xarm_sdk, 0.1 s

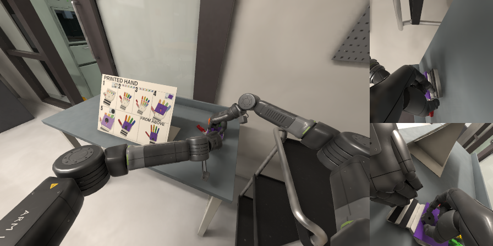R 561 -303 35, 0 0 -100, 55 83 0, 11, tips 13 28 124, 21 65 125, 7 43 70, -10 40 61, -21 40 56. L 510 -239 24, 73 -1 -69, 0 100 -2, 5, tips 15 -32 125, 15 -61 125, 6 -44 74, -10 -40 66, -21 -40 60. Base. Head -14 32. Camera 140 -24 471, 76 -20 -62, -24 -97 3
right.set_servo_cartesian([561.2, -302.6, 34.7, -179.9, 0.3, 146.3])
right.set_gripper_position(101)
right.move_thumb(12.7, 28.1, 124.0)
right.move_index(21.0, 65.5, 125.4)
right.move_middle(6.6, 43.3, 69.6)
right.move_ring(-9.6, 40.0, 61.3)
right.move_little(-20.8, 39.6, 55.6)
left.set_servo_cartesian([509.6, -238.8, 24.0, -178.6, 46.7, -179.2])
left.set_gripper_position(43)
left.move_thumb(14.8, -32.4, 124.6)
left.move_index(15.4, -60.8, 125.2)
left.move_middle(6.3, -43.7, 74.4)
left.move_ring(-9.9, -40.2, 66.2)
left.move_little(-21.5, -39.5, 59.9)
base.move(0.0, 0.0, 0.0)
head.move(-13.8, 31.6)

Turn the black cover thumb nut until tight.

right.set_servo_cartesian([560.2, -302.1, 33.4, -179.9, 0.2, 125.8])
right.set_gripper_position(3)
right.move_thumb(18.2, 55.6, 114.1)
right.move_index(20.0, 39.5, 114.4)
right.move_middle(6.6, 43.3, 66.6)
right.move_ring(-9.7, 40.0, 58.4)
right.move_little(-20.8, 39.3, 54.2)
left.set_servo_cartesian([509.8, -236.6, 14.8, -179.9, 45.8, -180.0])
left.set_gripper_position(49)
left.move_thumb(15.6, -32.5, 125.0)
left.move_index(15.9, -62.0, 125.7)
left.move_middle(6.2, -43.3, 74.0)
left.move_ring(-9.9, -40.3, 66.2)
left.move_little(-21.2, -39.5, 60.0)
base.move(-0.2, 0.0, 0.0)
